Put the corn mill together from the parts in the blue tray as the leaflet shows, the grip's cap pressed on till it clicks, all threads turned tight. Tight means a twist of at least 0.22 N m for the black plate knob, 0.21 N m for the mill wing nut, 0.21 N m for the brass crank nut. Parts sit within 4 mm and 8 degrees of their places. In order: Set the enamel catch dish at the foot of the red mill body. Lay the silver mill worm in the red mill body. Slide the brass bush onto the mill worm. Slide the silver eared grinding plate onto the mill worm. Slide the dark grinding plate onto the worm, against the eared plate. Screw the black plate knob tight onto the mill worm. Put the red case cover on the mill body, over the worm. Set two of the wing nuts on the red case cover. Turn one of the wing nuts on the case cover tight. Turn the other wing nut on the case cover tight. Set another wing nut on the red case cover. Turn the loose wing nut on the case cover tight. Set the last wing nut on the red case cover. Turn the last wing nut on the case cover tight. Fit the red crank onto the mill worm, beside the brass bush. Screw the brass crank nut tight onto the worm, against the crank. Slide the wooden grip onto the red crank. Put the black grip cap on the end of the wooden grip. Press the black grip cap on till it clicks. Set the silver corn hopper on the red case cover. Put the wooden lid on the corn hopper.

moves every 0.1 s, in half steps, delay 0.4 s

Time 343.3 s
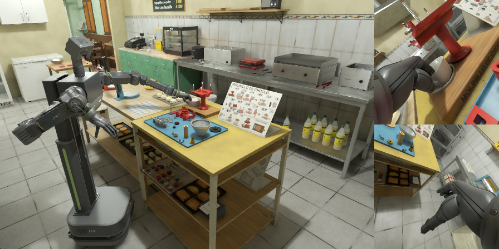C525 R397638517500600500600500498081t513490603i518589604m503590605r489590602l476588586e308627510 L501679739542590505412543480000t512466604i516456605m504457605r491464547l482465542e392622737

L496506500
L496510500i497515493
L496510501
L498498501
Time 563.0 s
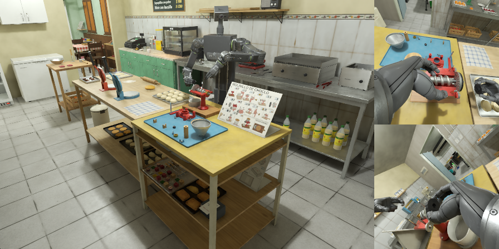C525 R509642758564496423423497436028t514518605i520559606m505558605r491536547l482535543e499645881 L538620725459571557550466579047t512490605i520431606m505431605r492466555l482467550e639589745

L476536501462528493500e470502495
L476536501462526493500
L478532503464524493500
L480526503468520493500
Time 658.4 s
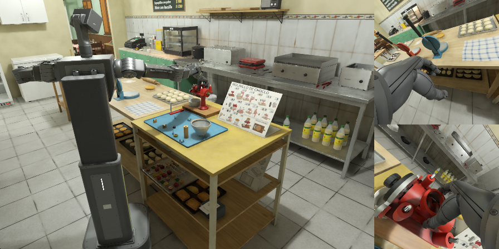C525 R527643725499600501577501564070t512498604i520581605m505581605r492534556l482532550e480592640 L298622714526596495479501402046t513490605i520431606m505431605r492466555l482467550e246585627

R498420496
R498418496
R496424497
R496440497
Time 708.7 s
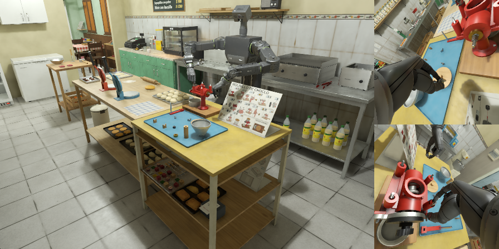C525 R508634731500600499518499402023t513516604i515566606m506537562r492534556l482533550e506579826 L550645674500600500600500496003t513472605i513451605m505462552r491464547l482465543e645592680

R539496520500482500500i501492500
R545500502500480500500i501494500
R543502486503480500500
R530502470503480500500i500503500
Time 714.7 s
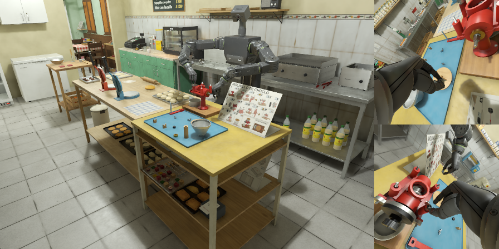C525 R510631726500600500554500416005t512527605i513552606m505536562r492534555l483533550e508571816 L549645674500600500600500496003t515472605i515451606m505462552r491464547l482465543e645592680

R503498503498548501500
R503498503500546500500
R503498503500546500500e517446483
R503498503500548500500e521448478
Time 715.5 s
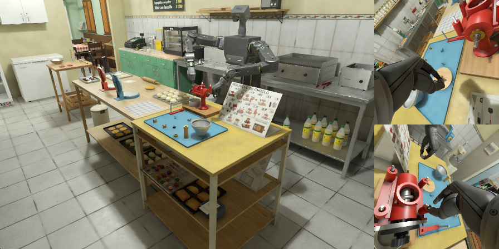C525 R510632726500600501502501400005t512527605i513552606m505536562r492534555l483533550e511554816 L549645674500600500600500496003t515472605i515451606m505462552r491464547l482465543e645592680

R503504503500536500500e498512494
R501510502498524501500
R500518503e488532502
R501518504e490530500
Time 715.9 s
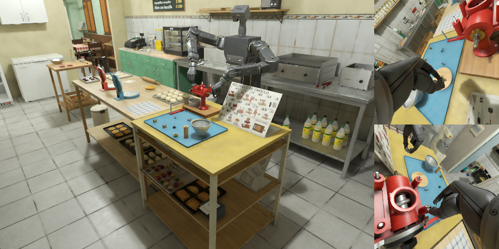C525 R510632727500600501479501402005t512527605i513552606m505536562r492534555l483533550e513549814 L549645674500600500600500496003t515472605i515451606m505462552r491464547l482465543e645592680

R501512504500502500500
hold
hold
hold
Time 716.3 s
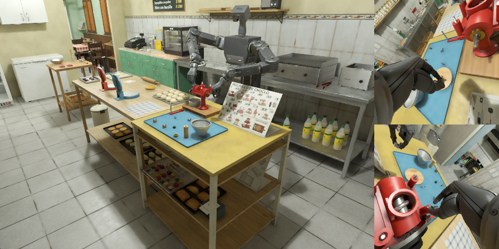C525 R510634726499600501466500406005t512527605i513552606m505536562r492534555l483533550e512552813 L549645674500600500600500496003t515472605i515451606m505462552r491464547l482465543e645592680

R501500504500522500500e494518499
R500498503500544500500
R500498503499562498500
R501498502498568501500
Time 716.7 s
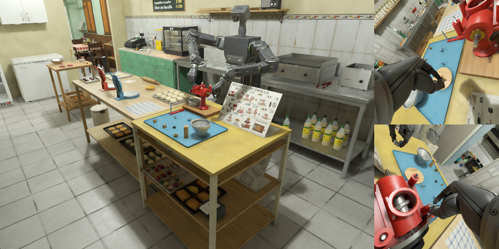C525 R510635726500600501465501406005t512527605i513552606m505536562r492534555l483533550e512553814 L549645674500600500600500496003t515472605i515451606m505462552r491464547l482465543e645592680

R503498503498568501500
R503498503498568501500
R503498503500568500500
R501498502500570500500
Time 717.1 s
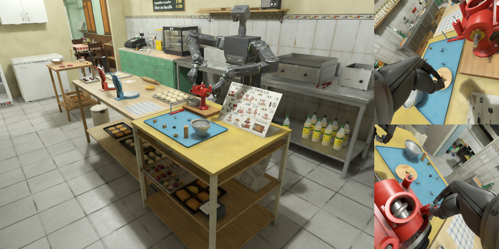C525 R510635727501600501444501417005t512527605i513552606m505536562r492534555l483533550e512555813 L549645674500600500600500496003t515472605i515451606m505462552r491464547l482465543e645592680

R501498502500570500500t503500499i500499499
R503500503500570500500
R503500503501570502500e529512448
R503498503501570502500t504501500e538498443
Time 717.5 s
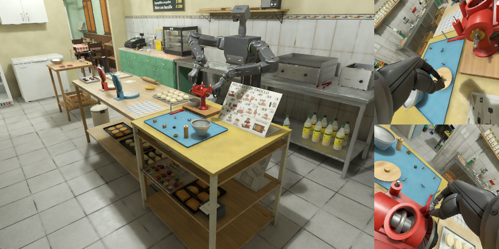C525 R510635726501600500416501445006t511526605i513553606m505536562r492534555l483533550e514556807 L549645674500600500600500496003t515472605i515451606m505462552r491464547l482465543e645592680

R503498503501568502500t502504499i500496499e547488438
R504498502500568500500t502510498i501491498m500500498r500500498l500500498e550490438
R503498500500568500500t502515495i502486495m500500497e551494443
R501498502500570500500t503513496r500500497l500500498e560492438
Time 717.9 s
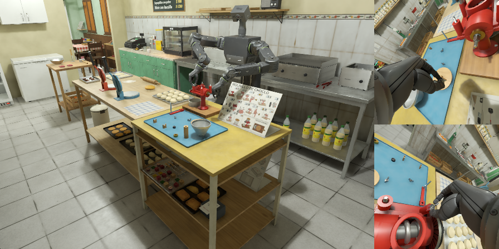C525 R510635727501600500402501483006t511525604i513552605m505537562r492534555l483533550e517558800 L549645674501600500600499496003t515472605i515451606m505462552r491464547l482465543e645592680

R500498503500570500500t503510497i501491497m500500497l500500498e567490437 Lt501485495
R501498504500570500500t503506499i501495499r500500498e576490435
R503498503500568500500t502501500i500500501m500500497r500500498l500500498e580498437
R503498503498558501500t502500500i500502500r500500498e568504450
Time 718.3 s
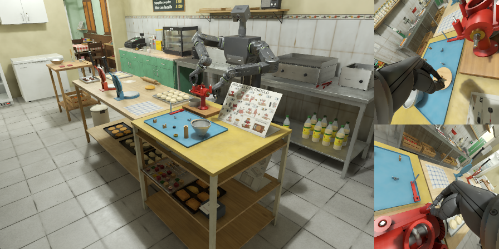C525 R510635727501600500402501522000t511530603i514547604m505537560r492533554l482533548e525557790 L549645674500600500600500496003t515472605i515451606m505462552r491464547l482465543e645592680

R503498503497536500500i499503500r500501499l500501499
Rt502497501i499505501m500500501l500500501
R501498504m500500503r500501502l500500502
Rt501499501i499502501
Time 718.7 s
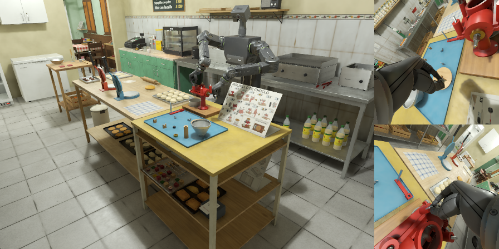C525 R510635727501600501419500558000t511530603i514546604m505537557r492533551l482533546e536554781 L549645674500600500600500496003t514472605i515451606m505462552r491464547l482465543e645592680

Rt501500500m500500502r500500502
Rl500500501
Ri500502501m500500501r500500501
R501498504500496500500
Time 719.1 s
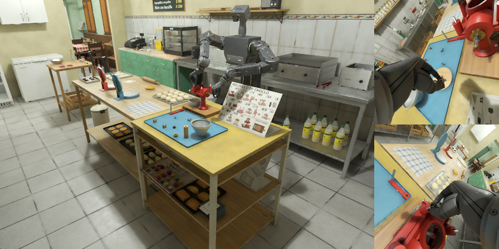C525 R510635727501600499426501567003t512527604i514548604m505537558r492534552l482533547e541554777 L549645674500600500600500496003t514472605i515451606m505462552r491464547l482465543e645592680

R501498504500488500500m500500501e493502504
R501496504500478500500r500500501l501500501e483496514
R501490504500470500500i499500500e474492522
R501482504498464501500t500501500e472484526
R501478504498460501500t500499500i500501500e470480530
R501480504500456500500t500495500i500506500m500500501r500500501e468484531
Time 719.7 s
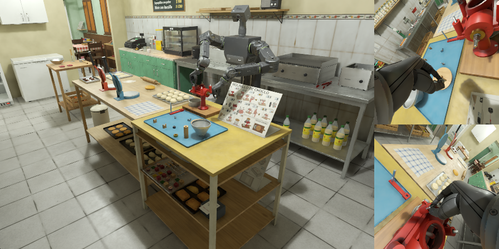C525 R510635727501600500424501565003t512527604i514550605m505537560r492534553l482533548e541554777 L549645674500600500600500496003t514472605i515451606m505462552r491464547l482465543e645592680

R500484503500454500500t500489500i500511500m500500502l500499501e465490533
R501492502500452500500t500489500i499512500e464498535
R501496502500452500500e462502536
R501498504499452498500t500496500e461504537
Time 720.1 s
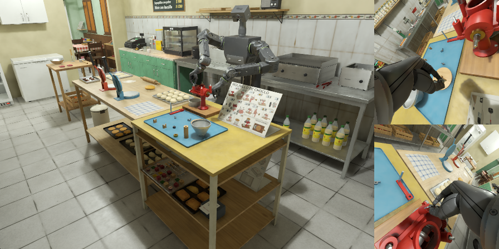C525 R510632727500600500412501547004t513527604i513551605m505537561r492534554l483533549e535550783 L549645674500600500600500496003t514472605i515451606m505462552r491464547l482465543e645592680

R501498504497452500500i500501500e464502538
R501498504498452501500
R501496504498452501500
R500496503500452500500e468508537
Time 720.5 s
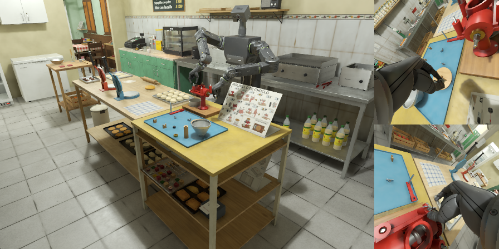C525 R510631727500600500403500524020t512517604i513563605m506537562r492534555l482532550e531549788 L549645674500600500600500496003t514472605i515451606m505462552r491464547l482465543e645592680

R500498503500452500500e462518542
R501500504500452500500e457526545
R498498507499452498500e458528547
R498498510499452498500e458532550
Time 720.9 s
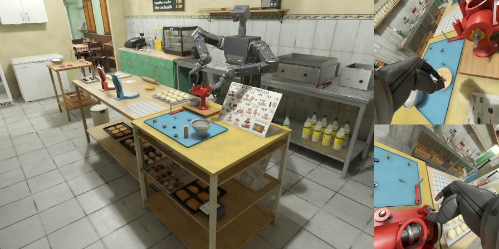C525 R510631727500600500400500496022t512515604i512564605m506537562r492534555l482532550e525548794 L549645674500600500600500496003t514472605i515451606m505462552r491464547l482465543e645592680

R497498513498452501500e462528552
R499500514498452501500e470518548
R497500515498454501500e477508545
R497498515499454498500e480504542
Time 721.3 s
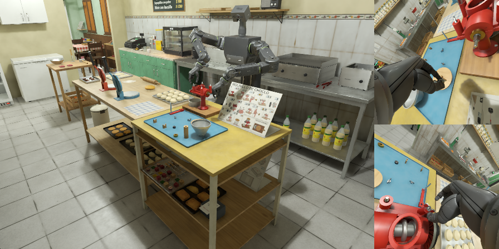C525 R510631727501600500406501465022t512515604i513564605m506537562r492534555l482532550e517552803 L549645674500600500600500496003t514472605i515451606m505462552r491464547l482465543e645592680

R497498515499452498500e483500542
R497498515500452500500
R495500517498452501500
R495500517498452501500
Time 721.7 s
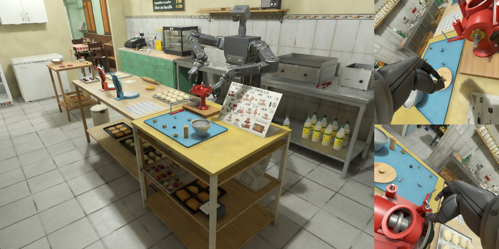C525 R510631728500600500419500441022t512515604i513564605m506537562r492534555l482532550e513554811 L549645674500600500600500496003t514472605i515451606m505462552r491464547l482465543e645592680

R497500515499454498500
R496498514500456500500
R497502513500462500500
R498510510500472500500
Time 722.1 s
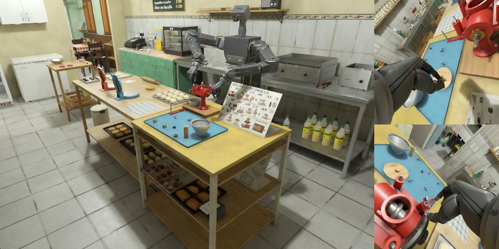C525 R509631730500600500436500423022t512515604i513564605m506537562r492534555l482532550e511554816 L549645674500600500600500496003t514472605i515451606m505462552r491464547l482465543e645592680

R501520507499482498500
R501524504
R501522504
R501514504500500500500
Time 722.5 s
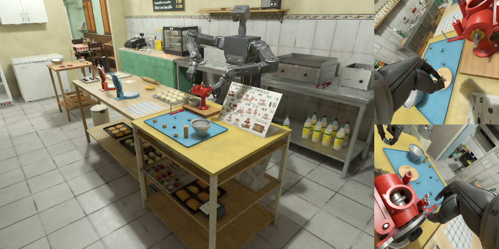C525 R508631732500600500460500409022t512515604i513564605m506537562r492534555l482532550e509555822 L549645674500600500600500496003t514472605i515451606m505462552r491464547l482465543e645592680

hold
hold
hold
hold
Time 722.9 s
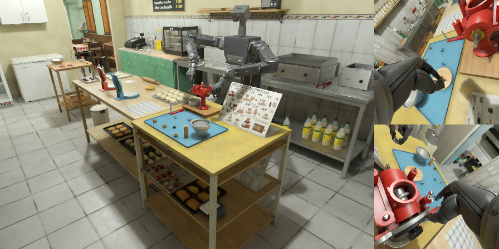C525 R508634733500600500465500406022t512515604i512564605m506537562r492534555l482532550e508557822 L549645674500600500600500496003t514472605i515451606m505462552r491464547l482465543e645592680

R502498506
R505498512e501494502
R503498516
R505500516
R508500516
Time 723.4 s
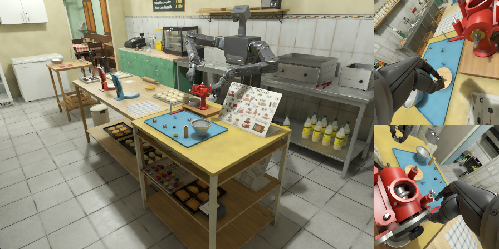C525 R508635733500600500465500406022t512515604i512564605m506537562r492534555l482532550e508558822 L549645674500600500600500496003t514472605i515451606m505462552r491464547l482465543e645592680

R508500516
R510500515
R513500513
R513498510
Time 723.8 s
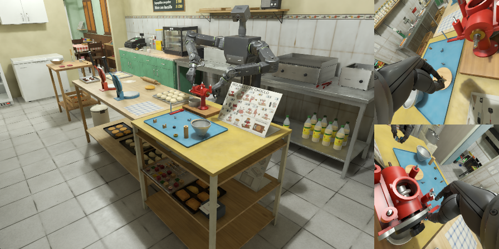C525 R509635735500600500465500406022t512515604i512564605m506537562r492534555l482532550e508557823 L549645674500600500600500496003t514472605i515451606m505462552r491464547l482465543e645592680

R515498509
R516498507
R518500503
R520500502i501497499
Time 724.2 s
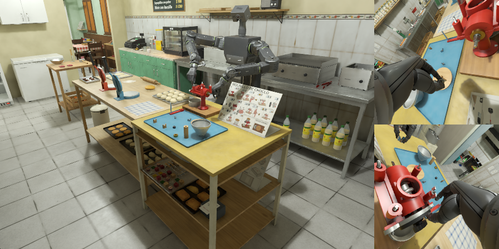C525 R510635737500600500464500407023t512515604i512564606m506537562r492534555l482532550e508557825 L549645674500600500600500496003t514472605i515451606m505462552r491464547l482465543e645592680

R520500499
R517498496i501497500
R516498495
R515500493
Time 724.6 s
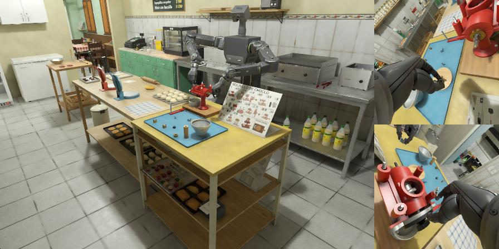C525 R512635737500600500464500407023t512515604i512566606m506537562r492534555l482532550e508557826 L549645674501600500600499496003t514472605i515451606m505462552r491464547l482465543e645592680

R514500491
R512500490i501499500
R511500488
R508500488
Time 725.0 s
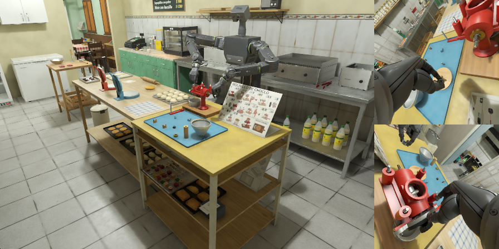C525 R515635736500600500464500407022t512515604i512563605m506537562r492534555l482532550e508557824 L549645674501600500600499496003t514472605i515451606m505462552r491464547l482465543e645592680

R504500486i501502500
R504502486
R503502485
R499502486i501504501
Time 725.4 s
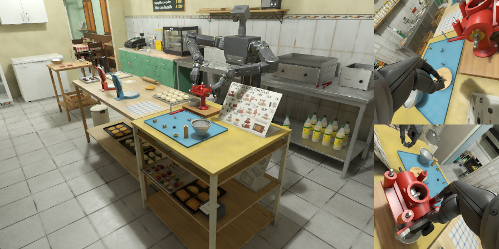C525 R516635735500600500464500407021t512515604i512561605m506537562r492534555l482532550e508557823 L549645674500600500600500496003t514472605i515451606m505462552r491464547l482465543e645592680

R496500485i501505501e506496482
R494500487
R493500488i500505500
R490500490i500506500
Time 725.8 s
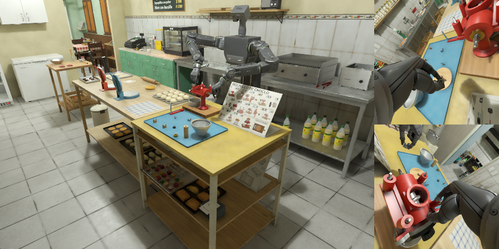C525 R517635732500600500464500407021t512515604i513560605m506537562r492534555l482532550e509558820 L549645674500600500600500496003t514472605i515451606m505462552r491464547l482465543e645592680

R486500493
R485500497i499505500
R484500500
R486500501i498503500
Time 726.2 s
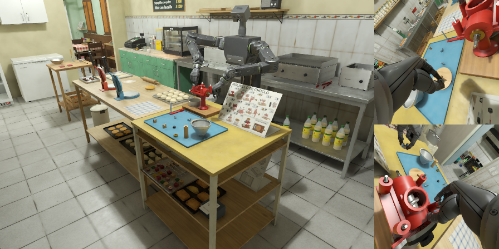C525 R516635730500600500465500406022t512515604i514562605m506537562r492534555l482532550e509557818 L549645674500600500600500496003t514472605i515451606m505462552r491464547l482465543e645592680

R484500503
R484500505
R484500508i498503500
R483500511
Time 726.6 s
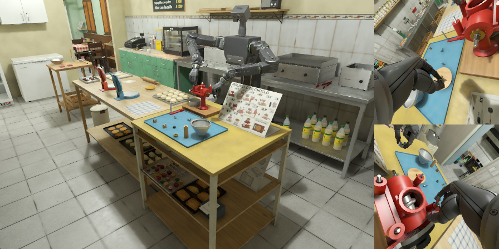C525 R514635729500600500465500406023t512515604i514564605m506537562r492534555l482532550e509558817 L549645674500600500600500496003t514472605i515451606m505462552r491464547l482465543e645592680

R483500514i497503500
R503500503500500500500
hold
Ri497501500
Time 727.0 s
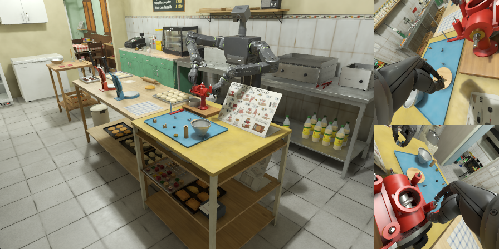C525 R512636729500600500465500406023t512515604i514564605m506537562r492534555l482532550e509558818 L549645674500600500600500496003t514472605i515451606m505462552r491464547l482465543e645592680

Ri498500500
R500498503
Ri499500500
R498496504
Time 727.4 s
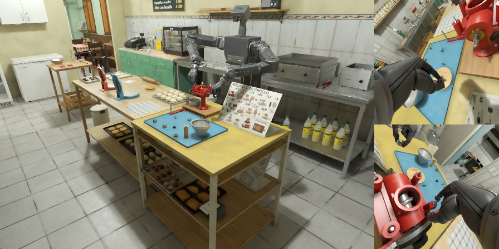C525 R512636729500600500466500406023t512515604i512565605m506537562r492534555l482532550e509558818 L549645674500600500600500496003t514472605i515451606m505462552r491464547l482465543e645592680

R498492504i500499500
R497484503t500505500i501494500
R496474498t500510500i501489500
R493472495t501502500i501496499
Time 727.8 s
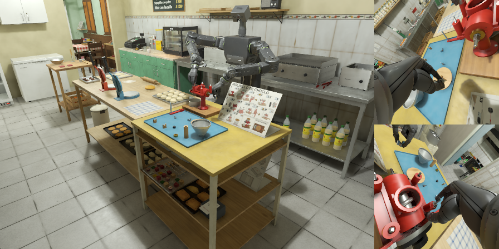C525 R512635729500600500466500406023t512515604i511565605m506537562r492534555l482532550e509558818 L549645674500600500600500496003t514472605i515451606m505462552r491464547l482465543e645592680

R492478494t501507499i501491498m500500499r500500499l500501499
R493488495t501512497i501486496m500500497r500500497l500500498
Rt501515496i502485496
Ri501490497m500500497l501500498
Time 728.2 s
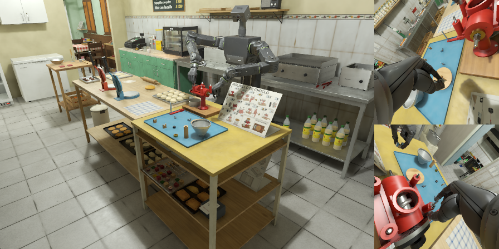C525 R511633728501600500465500406013t513521604i513558606m506537562r492534555l482532550e510556818 L549645674500600500600500496003t514472605i515451606m505462552r491464547l482465543e645592680

Rt499495502i499506503m500500502r500500503l500500502
R501498502t499493503i498507503l500500502
Rt500500501i500500501m500500501r499500501l500500501
Rt500498501i500502501m500500501r499500501l500500501
